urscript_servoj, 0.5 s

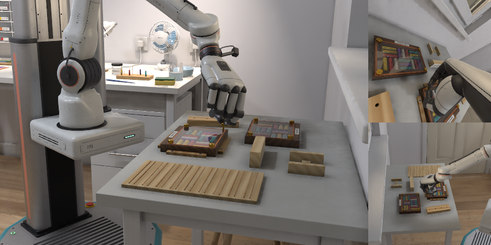R joints -25 5 118 -59 48 57, 579 135 38, -4 -13 -99, 96 -27 0, 0, tips 24 49 154, 26 77 157, 9 63 94, -14 59 84, -30 57 76. Torso joints 313. Base. Camera 1339 -787 377, -68 68 -27, 71 71 1
servoj([-0.4366, 0.0898, 2.0597, -1.0245, 0.8333, 0.9966])
rq_move(255)
set_thumb([0.024, 0.049, 0.154])
set_index([0.026, 0.077, 0.157])
set_middle([0.009, 0.063, 0.094])
set_ring([-0.014, 0.059, 0.084])
set_little([-0.030, 0.057, 0.076])
set_torso([0.313])
set_base([0.000, 0.000, 0.0000])

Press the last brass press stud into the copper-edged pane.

servoj([-0.4371, 0.0949, 2.0674, -1.0337, 0.8217, 1.0163])
set_thumb([0.025, 0.056, 0.152])
set_index([0.028, 0.071, 0.153])
set_middle([0.009, 0.063, 0.093])
set_ring([-0.015, 0.060, 0.083])
set_little([-0.030, 0.058, 0.075])
set_base([0.000, 0.000, 0.0001])
